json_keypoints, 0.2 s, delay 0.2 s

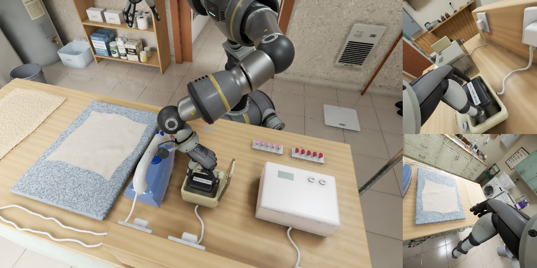R 509 58 345, 0 0 -100, 100 0 0, 81, tips 13 -10 103, 18 89 104, 3 90 105, -11 90 102, -24 88 86. L 560 563 90, 15 14 -98, 71 -71 0, 45, tips 12 0 105, 13 -77 106, 5 -38 52, -9 -36 47, -18 -35 43. Camera 725 859 670, -32 -58 -75, -88 48 0
{"right": {"points": [509.5, 58.2, 465.2, 459.1, 58.2, 345.2, 559.7, 58.1, 345.2], "thumb": [12.5, -10.3, 103.3], "index": [17.8, 89.0, 104.3], "middle": [3.3, 89.6, 105.3], "ring": [-10.6, 89.9, 102.2], "little": [-23.7, 87.8, 85.8]}, "left": {"points": [542.7, 545.6, 208.0, 583.1, 539.7, 90.6, 537.5, 585.4, 90.4], "thumb": [12.5, -0.4, 104.7], "index": [13.0, -77.4, 105.6], "middle": [5.1, -37.9, 52.4], "ring": [-8.9, -36.1, 46.6], "little": [-18.5, -34.6, 42.7]}}

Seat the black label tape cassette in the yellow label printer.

{"right": {"points": [509.4, 58.1, 465.2, 459.1, 58.0, 345.2, 559.7, 58.0, 345.2]}, "left": {"points": [542.1, 545.4, 192.9, 577.0, 544.0, 75.5, 543.2, 579.7, 75.3], "thumb": [12.8, -18.3, 104.8], "index": [13.1, -59.4, 105.6], "middle": [5.1, -37.9, 52.3], "ring": [-9.1, -36.3, 46.3], "little": [-18.1, -34.6, 42.7]}}
